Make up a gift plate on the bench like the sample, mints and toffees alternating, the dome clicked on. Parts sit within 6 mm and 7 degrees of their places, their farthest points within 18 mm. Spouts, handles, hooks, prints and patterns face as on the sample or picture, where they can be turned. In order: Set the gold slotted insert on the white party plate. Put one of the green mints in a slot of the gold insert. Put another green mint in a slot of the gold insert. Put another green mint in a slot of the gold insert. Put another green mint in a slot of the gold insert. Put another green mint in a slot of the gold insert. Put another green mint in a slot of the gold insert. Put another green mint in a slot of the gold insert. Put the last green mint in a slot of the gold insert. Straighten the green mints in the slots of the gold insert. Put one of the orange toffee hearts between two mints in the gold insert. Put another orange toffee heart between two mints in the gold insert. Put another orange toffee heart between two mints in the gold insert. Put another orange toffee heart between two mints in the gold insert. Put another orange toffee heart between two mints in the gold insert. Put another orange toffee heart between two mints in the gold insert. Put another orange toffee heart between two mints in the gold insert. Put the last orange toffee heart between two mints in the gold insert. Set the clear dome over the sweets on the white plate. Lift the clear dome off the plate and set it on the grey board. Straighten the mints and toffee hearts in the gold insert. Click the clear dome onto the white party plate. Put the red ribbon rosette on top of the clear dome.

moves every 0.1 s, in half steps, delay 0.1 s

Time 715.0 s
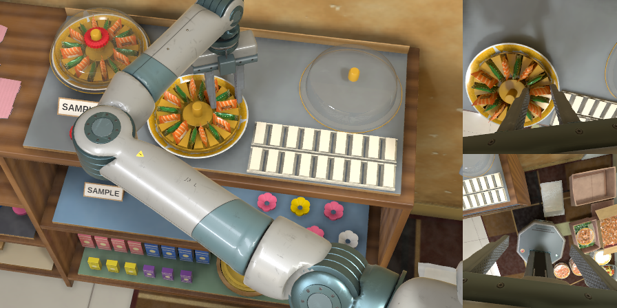C560 R605770386500600500588500453128e685726372 L491831471502600491597500524044e444767405

hold
hold
hold
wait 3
L501482498
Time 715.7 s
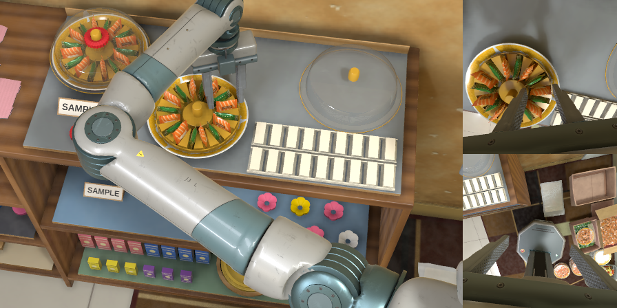C560 R605770386500600500588500453128e685726372 L491831471502600491597500524053e444767405

L500468500502496501507
L498462507507478502500
L492470515509456504500
L488484522512440505500
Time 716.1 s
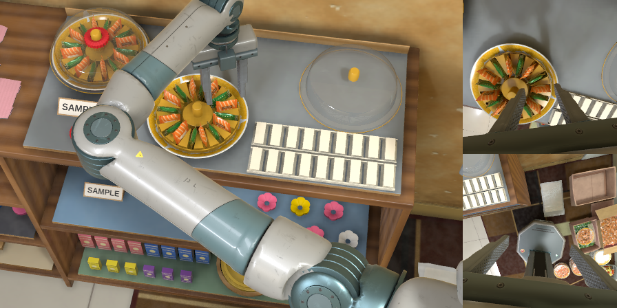C560 R605770386500600500588500453128e685726372 L490826472502600494594500534060e444766404

L486496523512438505500
L490502515509454504500
hold
L498502501
